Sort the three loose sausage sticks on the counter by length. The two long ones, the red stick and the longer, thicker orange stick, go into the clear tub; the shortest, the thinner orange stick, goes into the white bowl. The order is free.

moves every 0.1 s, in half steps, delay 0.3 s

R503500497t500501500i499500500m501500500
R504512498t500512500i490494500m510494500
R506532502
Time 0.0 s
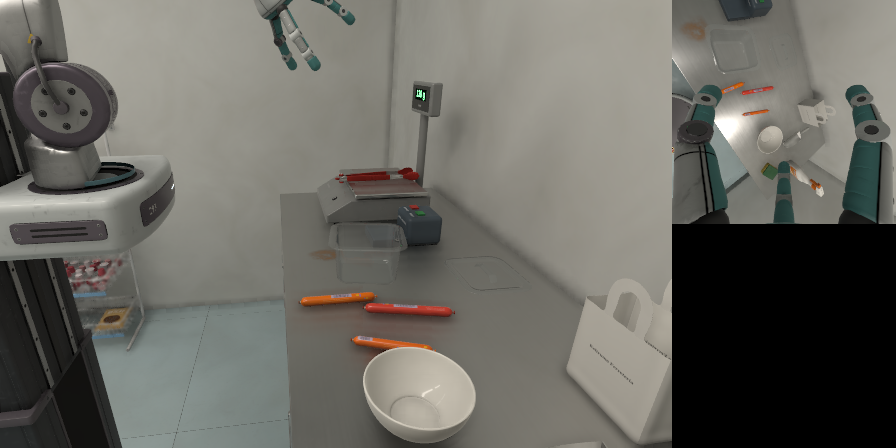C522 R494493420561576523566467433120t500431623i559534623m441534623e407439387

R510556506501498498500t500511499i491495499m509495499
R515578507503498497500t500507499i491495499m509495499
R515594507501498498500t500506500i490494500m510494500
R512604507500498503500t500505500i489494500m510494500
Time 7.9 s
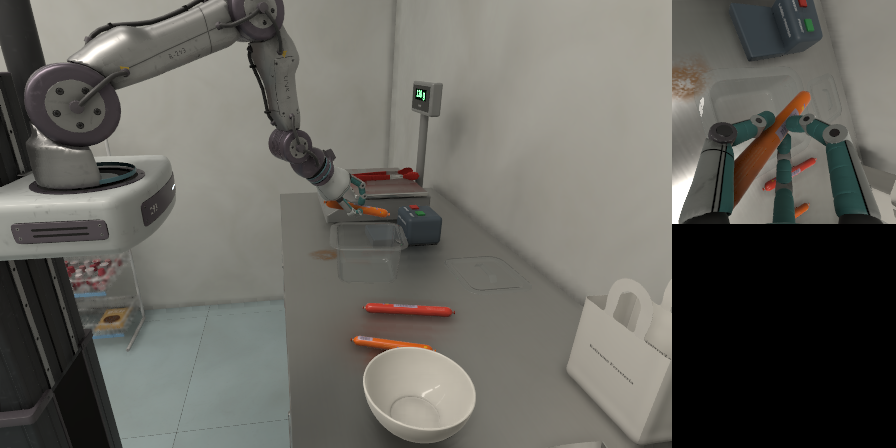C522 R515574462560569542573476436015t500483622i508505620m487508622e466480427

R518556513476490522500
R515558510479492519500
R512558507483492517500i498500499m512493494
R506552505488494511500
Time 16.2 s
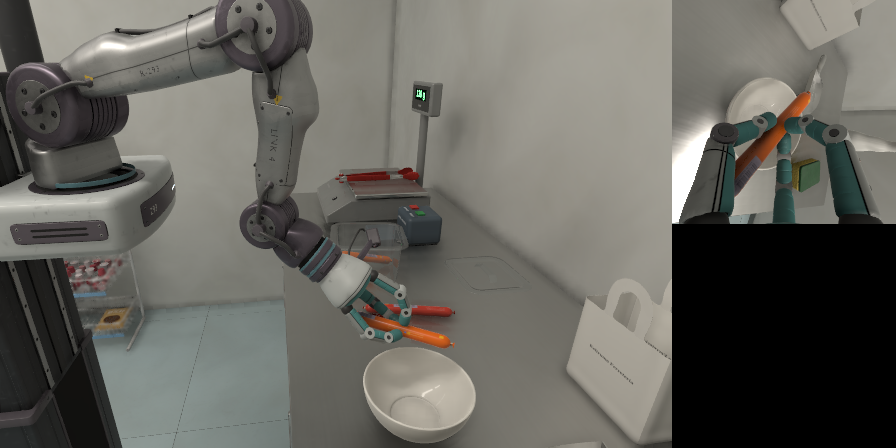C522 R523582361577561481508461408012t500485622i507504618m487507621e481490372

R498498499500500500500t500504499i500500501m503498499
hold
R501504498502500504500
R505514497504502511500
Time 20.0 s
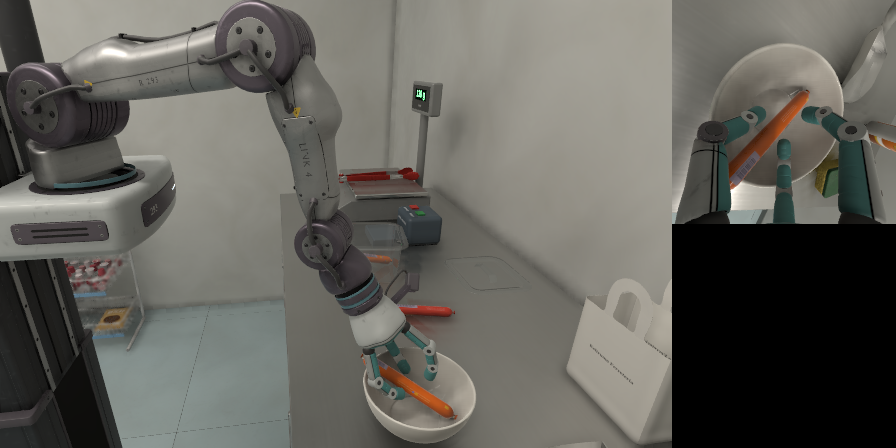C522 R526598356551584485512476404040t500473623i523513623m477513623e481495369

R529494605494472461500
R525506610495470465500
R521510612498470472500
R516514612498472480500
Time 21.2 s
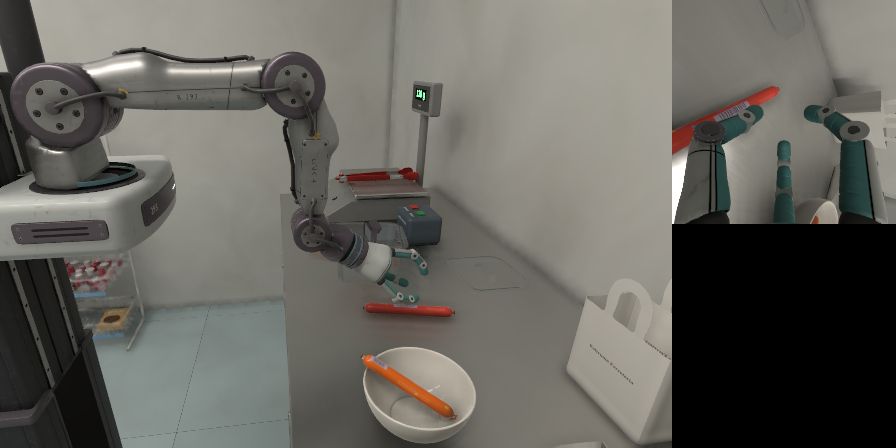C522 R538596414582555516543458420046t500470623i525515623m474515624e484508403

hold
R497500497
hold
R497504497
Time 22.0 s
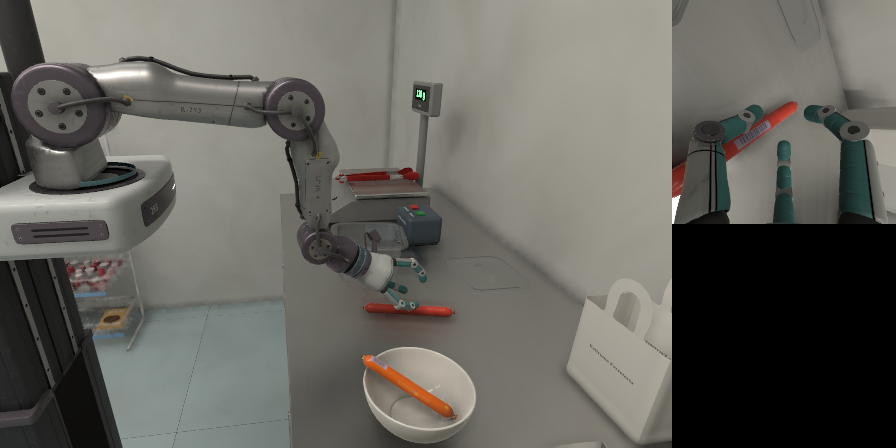C522 R539603419582555519546458422046t500470623i525515623m474515624e484515406

R497524497
R497518497
R497512497503502500500
R495508496504502501500t500503499i497498499m504498499
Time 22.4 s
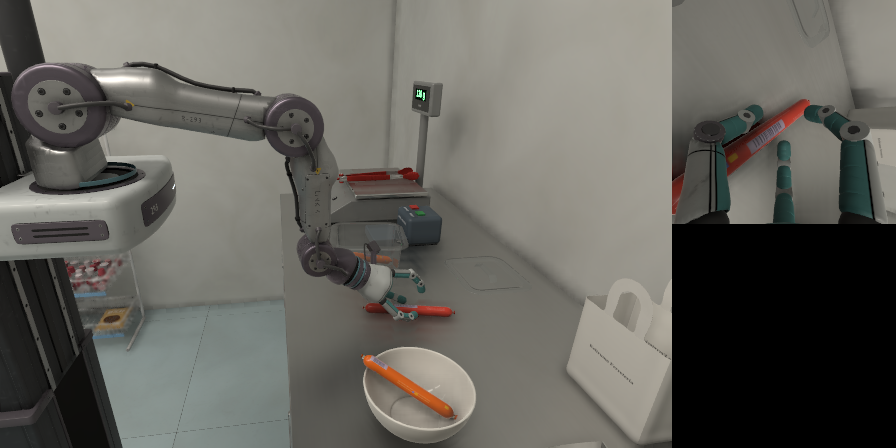C522 R539609419582555519546458422046t500470623i525515623m474515624e483521406

R495508496504504501500t500506498i492496498m509495497
R495508496506504502500t500510497i488493496m512493496
R497506497506504502500t500510497i488493495m512493495
R498502496506504502500t500508498i490494496m509495497
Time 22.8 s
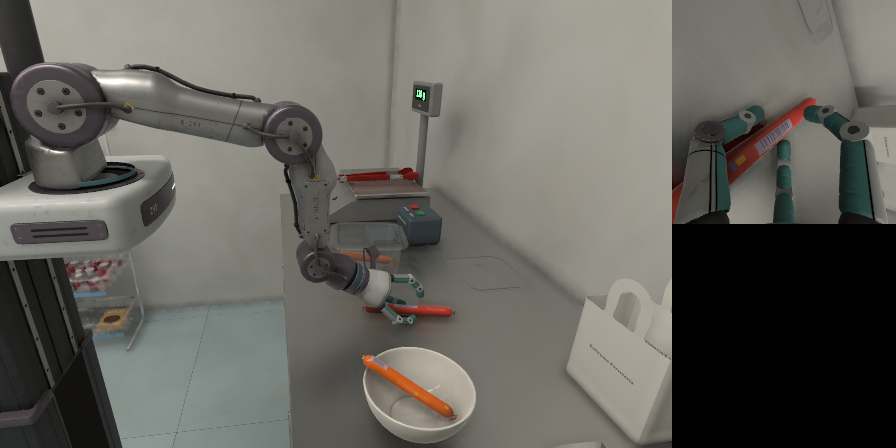C522 R539611419582554519545459421041t500472623i524514623m477513623e483524406

R497502497504504501500t500506499m506496498
R497502497504502501500t500507499i496498500
Rt500507498m506497498
Rt500508498i497498500m506496498
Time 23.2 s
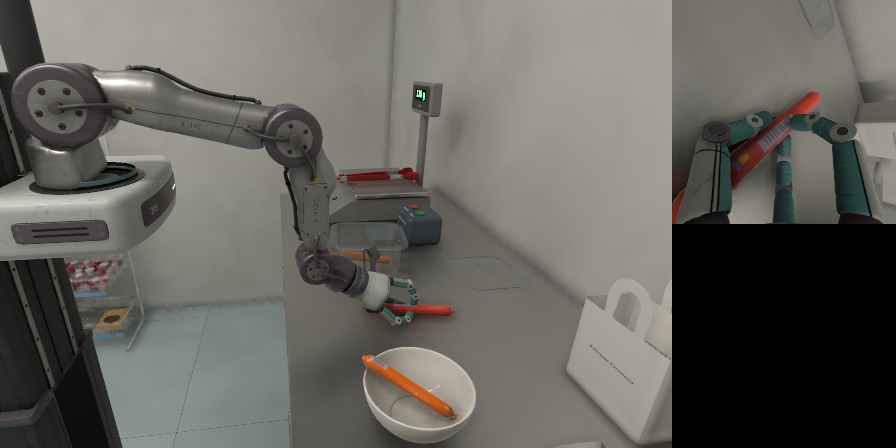C522 R538613418582555519544463418019t500480621i511506618m487508620e483525405

Rt500508497
hold
Ri496497498
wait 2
R497492500
R497478500
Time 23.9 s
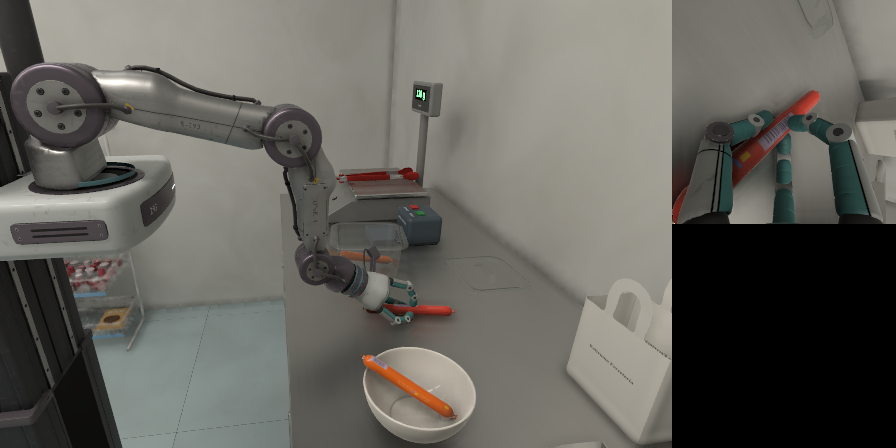C522 R538613418582554519543464417017t500481622i510506619m487507621e483525405

R499458502t500507497i499499499m505497497
R498442506t500505498i502500501m504497498
R492426516501496498500i502501501m504497498
R484418528503494500500i501500501m505496498
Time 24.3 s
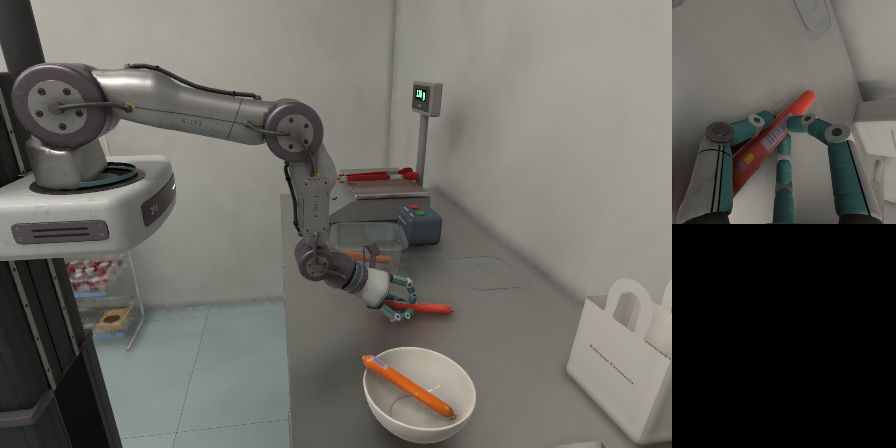C522 R538610418581555519543464417016t500481622i509505619m487508621e483523406

R476420545504490501500t500506498i499499500m506496497
R470426558503488503500i497498499m508495496
R462434567503486505500t500507497i497498498m509494495
R457438571501484511500t500509497i496497498m511493495
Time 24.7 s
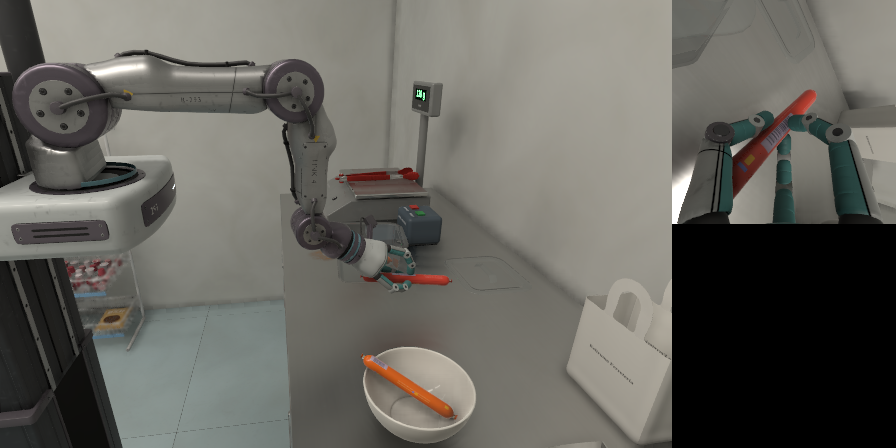C522 R536595423581555522546465418018t500482622i510506619m486508622e483509408

R454440571497484519500
R451442571494484526500
R448442571489484532500
R447444570486484535500
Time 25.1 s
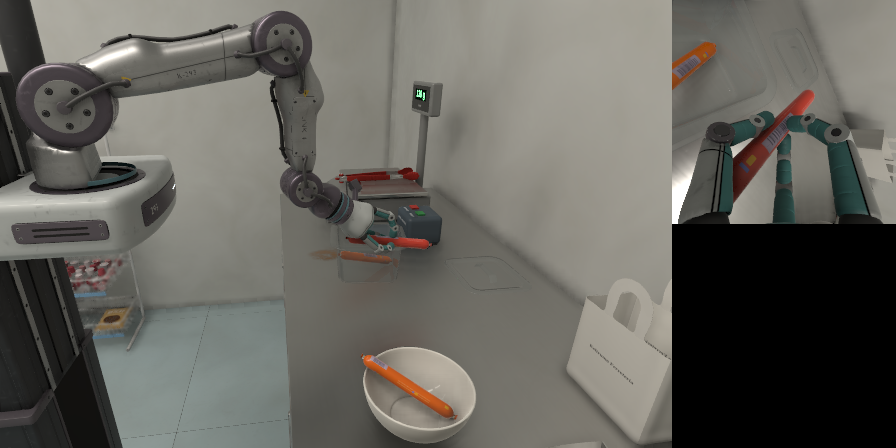C522 R528581438574559531556470423016t500482622i509505619m486508622e478493415

R449454564486484532500
R452468557487486525500i497499499m511493493
R463484547492488516500
R475496533496492507500
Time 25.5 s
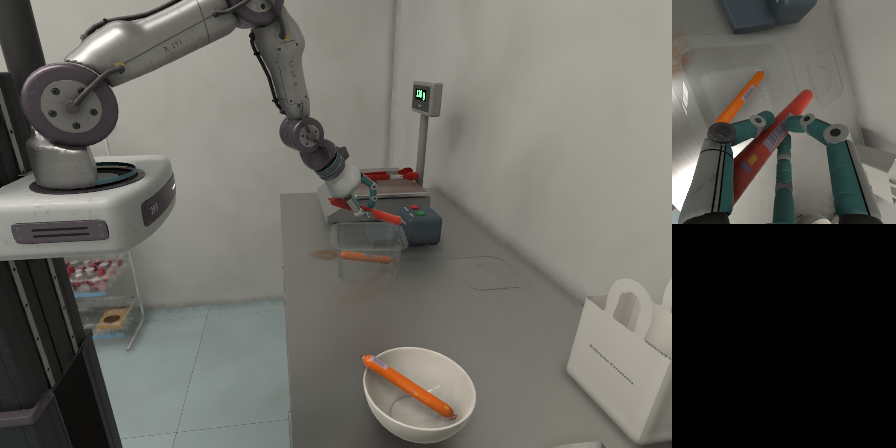C522 R517570453555576533571478432016t500482622i508505619m486508622e467476421

R486500517
R493500505500498500500i498500499
R497500497500498500500
hold
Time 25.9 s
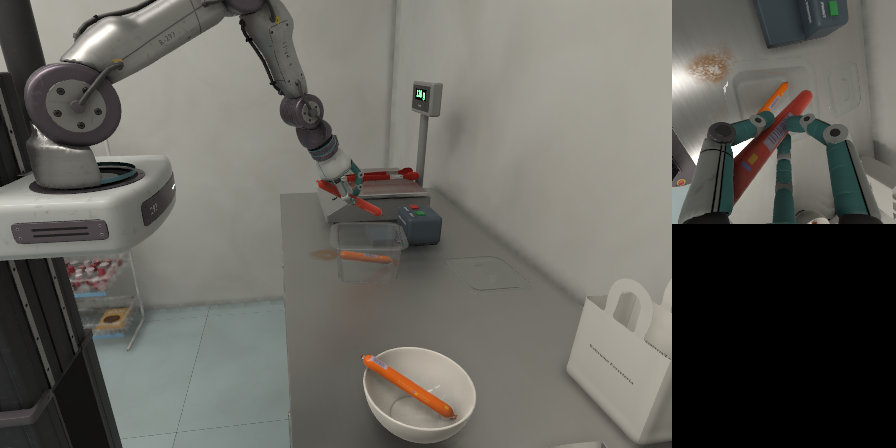C522 R510567462545583533577482439016t500482622i508505619m487508622e461471425

R500500497
R504510501495498506500
R509524508490496512500t500509496i498500500m511493494
R515538513484494516500
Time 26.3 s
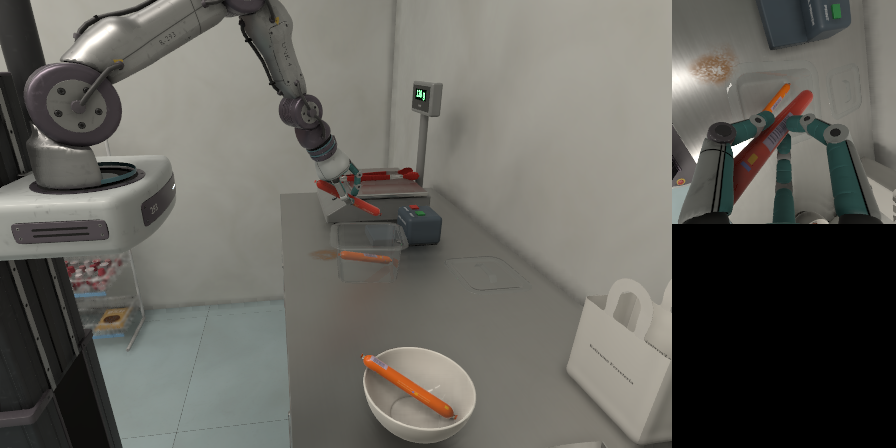C522 R510568462544583533578482440016t500482622i509505619m487508622e461471425

R518548515480490520500i498500500m511493494
R520554517479490522500t500506498i502502501m507495496
R520556517480490520500t500507497i500502500m508494495
R517558514482490519500t500506498i501502501m507495496
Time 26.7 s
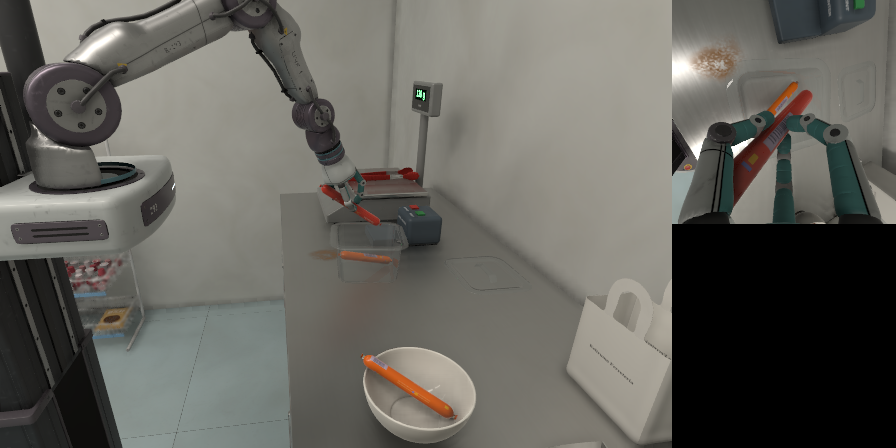C522 R512574465535590526581484444016t500482622i509505620m487508622e463476428

R512556510486492517500i500502501m507495496
R508550506491496511500i499499499
R505540504495498506500t500503499i501501500m504498498
R502526501
